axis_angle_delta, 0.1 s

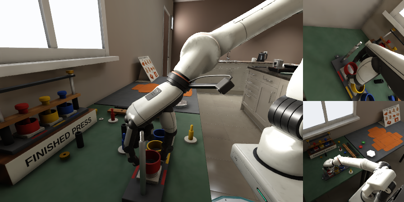R 528 135 73, 0 -1 -100, 95 32 0, 32, tips 22 30 177, 22 103 178, 9 64 89, -15 61 79, -31 60 73. Base. Camera 509 453 337, 4 -94 -33, -100 -4 0

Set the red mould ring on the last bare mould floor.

position: 0.0 0.0 -0.5; rotation: 0.77 -0.64 0.09 0.2; gripper: 1.7; thumb: 0.1 1.0 -0.1; index: 0.1 -1.0 -0.2; middle: 0.0 0.0 0.0; ring: 0.0 0.1 0.0; little: 0.1 0.0 0.0
base: 0.0 0.0 0.0
